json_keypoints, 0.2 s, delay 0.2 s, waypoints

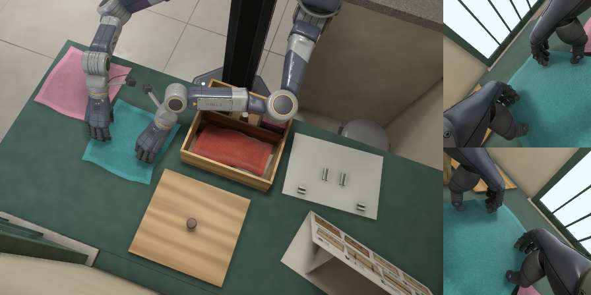R 538 -306 28, 2 0 -100, 97 25 2, 51, tips 14 14 124, 21 80 126, 4 80 125, -13 81 122, -28 83 109. L 553 -149 28, 1 0 -100, -91 42 -1, 52, tips 15 -14 124, 21 -80 126, 4 -80 125, -13 -81 122, -27 -83 109. Base. Camera 896 139 1130, -36 -6 -93, -32 94 7
{"right": {"points": [535.2, -305.9, 147.5, 503.4, -314.6, 26.8, 572.1, -296.7, 28.3], "thumb": [14.5, 14.0, 124.4], "index": [20.9, 79.7, 125.7], "middle": [3.6, 80.2, 125.5], "ring": [-12.6, 80.6, 121.7], "little": [-27.6, 82.6, 109.5]}, "left": {"points": [551.1, -149.2, 148.4, 520.3, -134.2, 27.9, 585.1, -164.4, 28.8], "thumb": [15.3, -13.6, 124.5], "index": [21.0, -80.0, 125.6], "middle": [4.3, -80.2, 125.4], "ring": [-12.7, -81.1, 121.8], "little": [-27.1, -83.1, 108.7]}, "base": [0.0, 0.0, 0.000]}

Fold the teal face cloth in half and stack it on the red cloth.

{"right": {"points": [537.3, -306.5, 140.3, 505.4, -315.3, 19.6, 574.3, -297.3, 21.1], "thumb": [14.6, 13.7, 124.4], "index": [20.8, 79.9, 125.7], "middle": [3.6, 80.3, 125.4], "ring": [-12.6, 80.8, 121.7], "little": [-27.5, 82.8, 109.4]}, "left": {"points": [554.1, -149.4, 138.2, 523.5, -134.5, 17.8, 587.9, -164.6, 18.6], "thumb": [15.5, -13.7, 124.4], "index": [21.0, -79.8, 125.6], "middle": [4.4, -80.3, 125.4], "ring": [-12.6, -81.3, 121.8], "little": [-27.2, -83.3, 108.7]}, "base": [0.1, 0.0, 0.000]}
